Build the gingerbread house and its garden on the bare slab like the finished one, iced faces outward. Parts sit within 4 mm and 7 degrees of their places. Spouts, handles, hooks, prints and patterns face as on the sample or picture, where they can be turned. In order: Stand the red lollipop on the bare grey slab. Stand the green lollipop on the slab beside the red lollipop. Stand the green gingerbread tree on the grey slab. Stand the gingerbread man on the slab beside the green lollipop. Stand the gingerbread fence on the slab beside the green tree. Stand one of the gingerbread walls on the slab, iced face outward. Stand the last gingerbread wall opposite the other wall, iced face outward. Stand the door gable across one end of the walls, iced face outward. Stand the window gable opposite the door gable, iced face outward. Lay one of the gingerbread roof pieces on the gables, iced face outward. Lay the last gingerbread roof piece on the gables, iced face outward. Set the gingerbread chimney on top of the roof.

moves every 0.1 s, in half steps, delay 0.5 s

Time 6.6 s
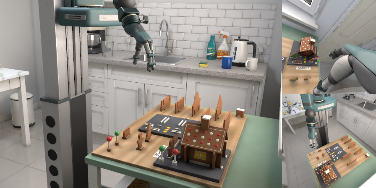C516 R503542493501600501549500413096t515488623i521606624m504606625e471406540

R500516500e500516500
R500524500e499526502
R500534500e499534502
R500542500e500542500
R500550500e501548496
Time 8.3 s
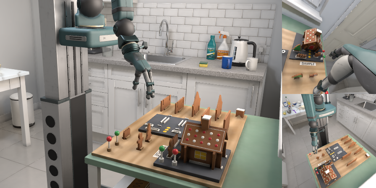C516 R503567493501600501549500413096t515488623i521606624m504606625e471431539

R500542500e499542502
R500542500e499544502
R500544500e500544500
R500544500e501544498
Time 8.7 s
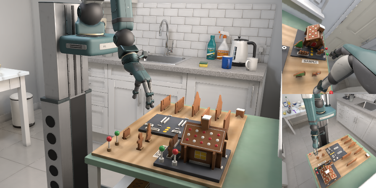C516 R503576493501600501549500413096t515488623i521606624m504606625e471439539

R500542500e500542500
R500540500e499542502
R500544500e500544500
R500544500e500544500
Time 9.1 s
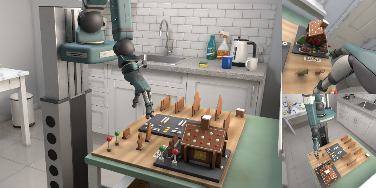C516 R503585493501600501549500413096t515488623i521606624m504606625e471448539

R500544500e500544500
R500542500e499542502
R499542502e499544502
R500540500e499542502
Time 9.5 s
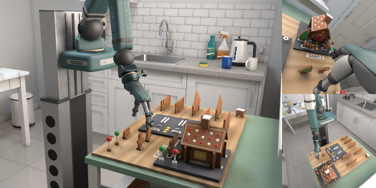C516 R503594493501600501549500413096t515488623i521606624m504606625e471457539

R500538500e497538503
R500530500e496532507
R500520500e496522507
R500508500
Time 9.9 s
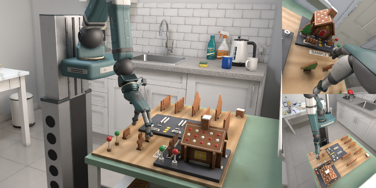C516 R503604493501600501549500413096t515488623i521606624m504606625e471469539

hold
hold
hold
hold
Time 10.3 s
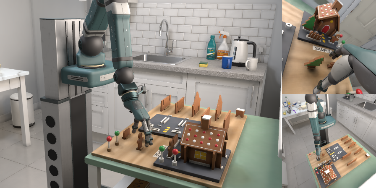C516 R503611493501600501549500413096t515488623i521606624m504606625e471474540

R500486500t500507501i500494501m500493500
R500468500t500512501i500488501m500488500
R498442499t500513501i500486501m500488500
R497420497t500512500i500489500m500488500
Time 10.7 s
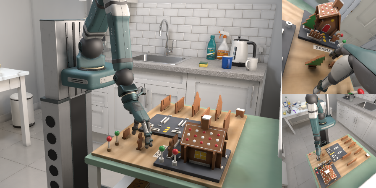C516 R503612493501600501549500413096t515488623i521606624m504606625e471476541

R496400494t500512500i500489500m500488500
R495392490502502501500t500512500i500489500m500488500
R488392479504506501500t500512500i500489500m500488500
R479404468503508503500t500511500i500488500m500488500
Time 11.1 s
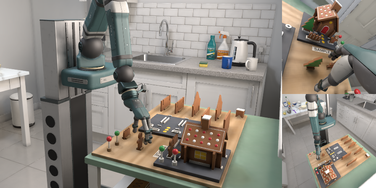C516 R503607493501600501549500413084t515497624i521596626m504597625e469473543

R463452447505512504500t500510500i500489500m500488500
R445506432509518505500t500508500i500494500m500495500
R426544439511520506500t500503500i500496500m500496500
R414556460511520506500t500503500
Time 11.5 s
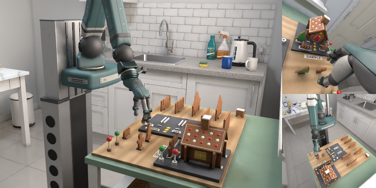C516 R502587492501600501548500412055t515512624i521581626m504582625e461463557

R412556487509518505500t500504499i500495499m500497499
R420554498507516504500t500501500i500499500m500499500
R444548502505510504500
R468536502t500499500i500502500
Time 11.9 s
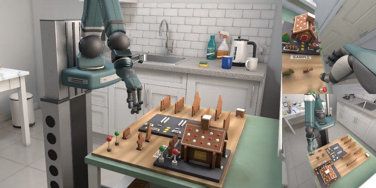C516 R494580481499600506538506408032t515523625i521570626m504571625e455461560

R485520501500502500500
R494508500500502500500
hold
R498500499
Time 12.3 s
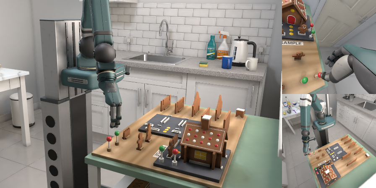C516 R478591478497599513527513404027t515525624i521567625m504568625e454465550

hold
hold
R502520501
R504540501
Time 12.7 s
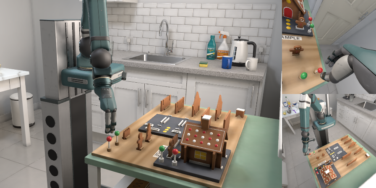C516 R475595478497599514525514404029t515525624i521568625m504569625e453466547

R504550501
R502544501
R499526502
hold
hold
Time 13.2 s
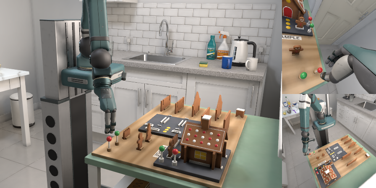C516 R475596478497599514525514404029t515525624i521568625m504569625e453467546

hold
Rt500504500i500495500m500495500
hold
Rt500504500i500495500m500495500
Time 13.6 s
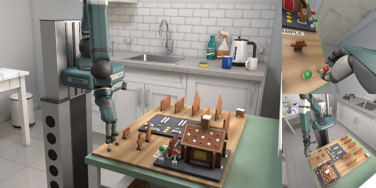C516 R475604479497599514525514404029t515525624i521568625m504569625e455471540

Rt500504500i500495500m500495500
Ri500495500m500495500
Rt500503500i500495500m500494500
Rt500504500i500495500m500494500
Rt500499500i500500499m500494500
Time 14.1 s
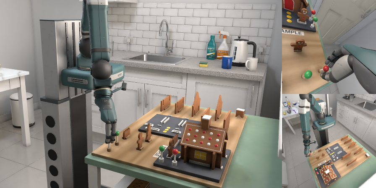C516 R475604479497599514525514404022t515528624i521565625m504565625e455471540

Rt500504499i500498499m500499499
Rt500507498i500497499
Rt500506499i500498500m500501499
Ri500497499m500498499
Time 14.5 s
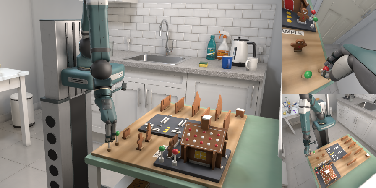C516 R475604479497599514525514404014t515531624i521560626m504559626e455471540

hold
hold
R500488500
R502472501
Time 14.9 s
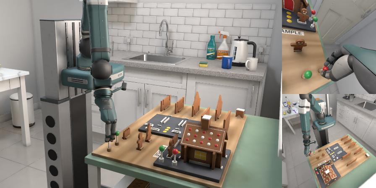C516 R475604479497599514525514404012t515531624i521558625m504558626e455471540

R506448502500498500500
R516432503500496500500
R541424510500490500500
R573430516500484500500
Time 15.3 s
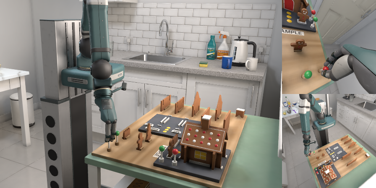C516 R475604479497599514525514404012t515531625i521558625m504558626e455471540

R600456524501478498500
R613484528501474498500t500506498
R617506534501472498500i499497499
R619516541501472498500
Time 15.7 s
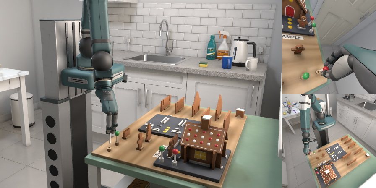C516 R477595479496599513526514405012t515531625i521558625m504558626e454466547

R617520548501472498500
R615520554500472500500i500496499
R612520562500472500500
R608520567500472500500
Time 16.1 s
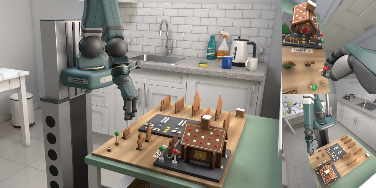C516 R497585484495599513542514410011t515531624i521558625m504558626e460464554

R606520572500472500500
R604520574500472500500
R596520571498474499500
R583518567498476499500
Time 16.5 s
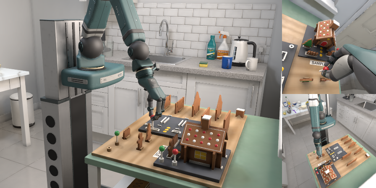C516 R517589492492599512557514419011t515532624i521558625m504558626e467466554

R563512551501482498500
R542508538500490500500
R523504520501496498500
hold
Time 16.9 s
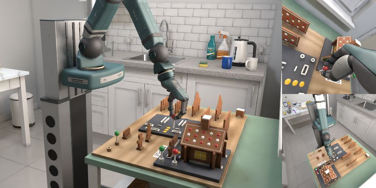C516 R537592506489599510572515433011t515532624i521558625m504558626e477469556

hold
hold
R502508501
R504516501
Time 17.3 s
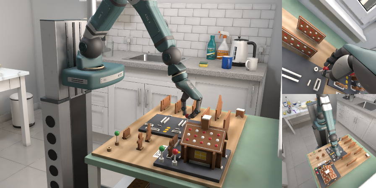C516 R550595516488599508581514443011t515532624i521558625m504558626e484472559

R504518499
R503512499
R500508500
R499506502
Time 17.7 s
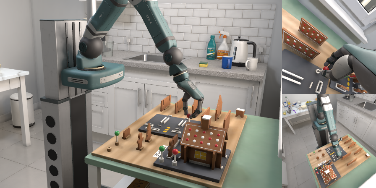C516 R552595517489599508581514443011t515532624i521558625m504558626e485472559

R500506500
R500502500
hold
hold
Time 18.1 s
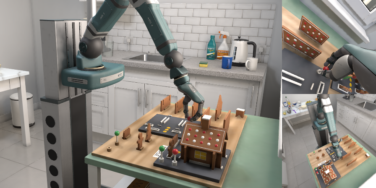C516 R552598517489599508581514443011t515532624i521558625m504558626e487474558

R500504500
R500510500
R499510497502502501500
R499508496503506499500
R501504498503506499500
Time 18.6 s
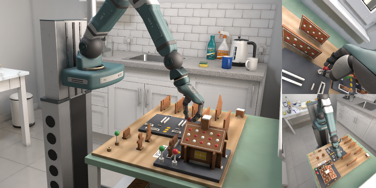C516 R552599517489599508581514443011t515532624i521558625m504558626e487474558

R500502500
hold
hold
Rt501503500i500498500m500499500
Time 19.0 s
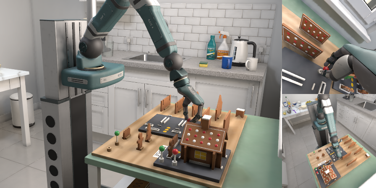C516 R552601517489599509581514443011t515532624i521558625m504558626e488475557

Rt500501500i500499500m500499500
Rt500498500i500502500m500502500
hold
Ri500502500m500502500
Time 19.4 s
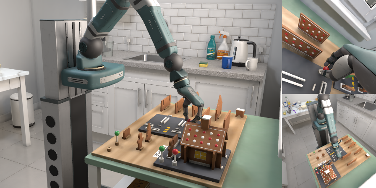C516 R552601517490599510579514441011t515532624i521558625m504558626e488476557

Rt500499500m500501500
R500498500t500501500i500503500m500503500
R500496500
R500492500
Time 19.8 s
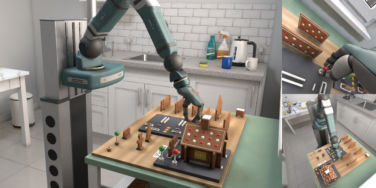C516 R552601517490599510579514441013t515530625i521558626m504558626e488476557

R500486500t500501500
R500476500
R500464500
R500466500
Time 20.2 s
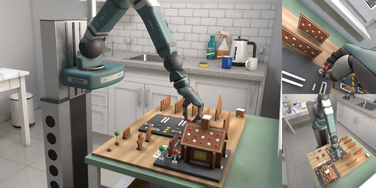C516 R552601517490599510579514441016t515529624i521561626m504561626e488476557

R500480500
hold
hold
hold
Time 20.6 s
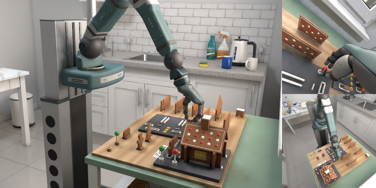C516 R552597517490599510579514441017t515531624i521563625m504563626e486473559

R485500495500502500500t500494500i500506500m500506499
R466502488500506500500
R442500478500514500500
R421500471501518498500
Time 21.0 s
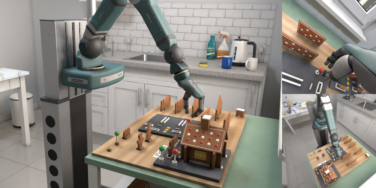C516 R552594517490599510579514441017t515531624i521563625m504563626e484472560

R402500464500522500500
R393500461500524500500
R388502457500526500500
R388502457500526500500
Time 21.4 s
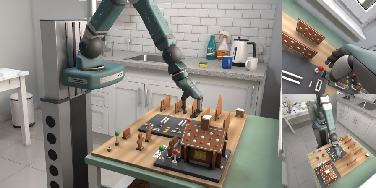C516 R549594516490599510578515439025t515527624i521567625m504567625e483471559

R388502457499526502500
R386502457499526502500
R384500456499526502500
R386500457499526504500
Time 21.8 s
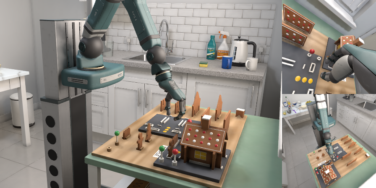C516 R531594510492599512568514428029t515525624i521569625m504569625e475467558

R393502461499524504500
R403502462499520504500
R425502472499516504500
R448500480499512502500
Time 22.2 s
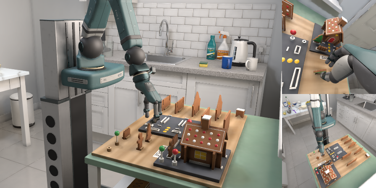C516 R509594501495599513554514417029t515525624i521569625m504569625e465465556

R472500490
R487500495
hold
hold
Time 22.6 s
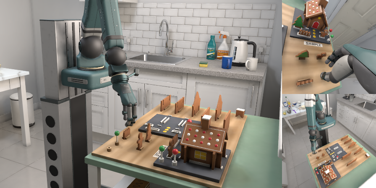C516 R488595494495599513538514409029t515525624i521569625m504569625e457463554

R498520499
R500540500
R501548498
R501542498
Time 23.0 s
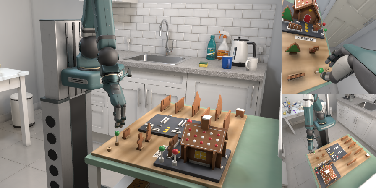C516 R481595491496599513533514407029t515525624i521569625m504569625e455463553

R499526502
R499510502
hold
hold
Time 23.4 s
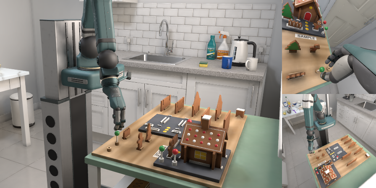C516 R481599491495599513533514407029t515525624i521569625m504569625e456465550

Rt500505500i500495500m500496500
hold
Rt500505500i500494500m500496500
Rt500504500i500494500m500496500
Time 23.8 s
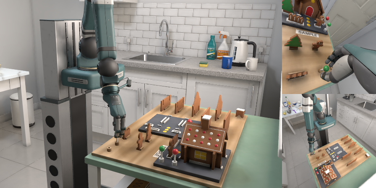C516 R481605491495599513533514407029t515525624i521569625m504569625e458468545

Rt500504500i500494500m500496500
Rt500504500i500494500m500496500
Rt500499500i500499499m500496500
Ri500500499m500496500
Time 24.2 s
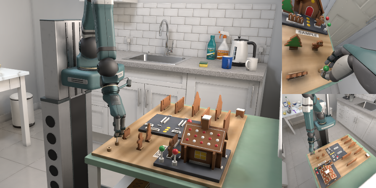C516 R481604491495599513533514407021t515529624i521564626m504565625e458468545

Rm500495500
Rm500495500
Rt500506499i499498500m500501500
hold
